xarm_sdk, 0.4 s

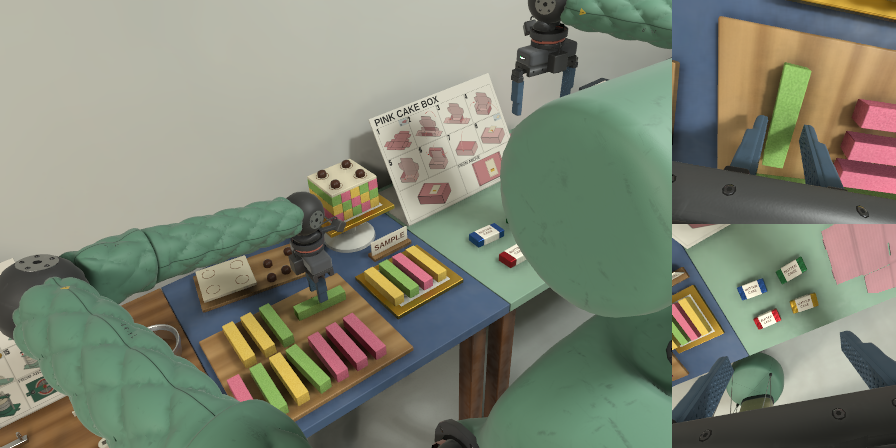R 791 -462 1143, 0 0 -100, 0 -100 0, 110. L 796 86 841, -1 -1 -100, -99 -13 1, 34. Camera -81 269 1642, 79 -22 -58, -35 -93 -12
right.set_servo_cartesian([790.8, -462.3, 1142.6, -179.7, -0.3, 0.0])
right.set_gripper_position(850)
left.set_servo_cartesian([795.8, 85.9, 841.2, 179.4, -0.2, -82.5])
left.set_gripper_position(264)

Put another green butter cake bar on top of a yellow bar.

right.set_servo_cartesian([790.5, -462.6, 1142.7, -179.8, -0.3, 0.0])
left.set_servo_cartesian([794.7, 85.7, 818.1, 179.9, 0.0, -82.9])
